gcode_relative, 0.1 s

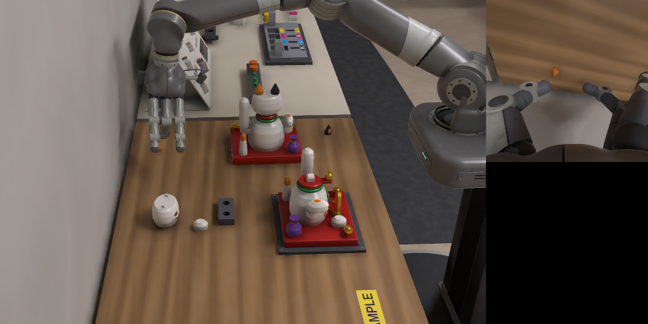R 796 -64 86, 12 5 -99, -16 99 3, 57, tips 0 -41 164, 30 125 157, 0 39 167, -30 125 157. Base. Camera 647 1365 904, -3 -84 -54, -100 4 0

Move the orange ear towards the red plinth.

G91 G1 X4.5 Y-6.9 Z-11.3 A0.0 B-0.3 C1.7 S56.6
